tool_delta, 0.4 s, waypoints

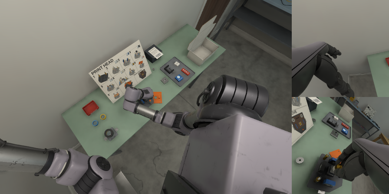R 2 817 341, 0 100 0, 85 0 53, 12, tips 14 31 125, 21 57 126, 5 59 125, -12 42 56, -28 40 51. L -465 415 -6, 0 100 0, 92 0 -40, 96, tips 15 12 123, 26 -105 124, 5 -106 125, -16 -106 122, -40 -102 103. Base. Head -66 68. Camera 1764, 0 93 38, 100 0 0

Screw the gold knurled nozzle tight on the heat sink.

R500500500500500501504t500498500i500503500m500502500r500499500l500500500 L500500500 B500500500 E501500
